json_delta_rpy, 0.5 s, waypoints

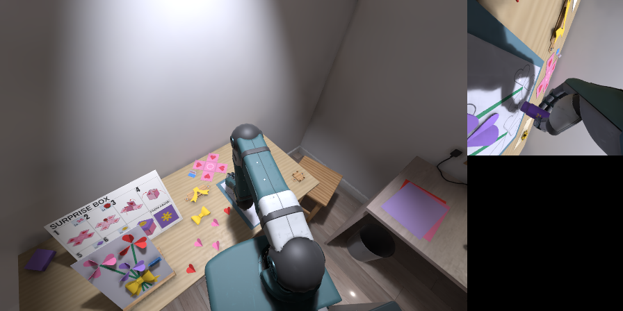R 566 -30 56, 65 -58 -48, 64 77 -6, 19, tips 15 30 124, 21 63 125, 4 64 125. Base. Camera 13 152 962, 61 -17 -78, -28 -96 0

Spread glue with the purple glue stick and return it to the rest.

{"arm": {"position": {"x": -4.1, "y": 22.0, "z": 10.0}, "rotation": {"roll": 0.0, "pitch": 0.3, "yaw": -0.1}, "grip": 0.04, "thumb": {"thumb_x": 2.6, "thumb_y": 16.8, "thumb_z": -4.9}, "index": {"index_x": -0.4, "index_y": -10.3, "index_z": -3.2}, "middle": {"middle_x": 0.5, "middle_y": -6.7, "middle_z": -2.8}}}
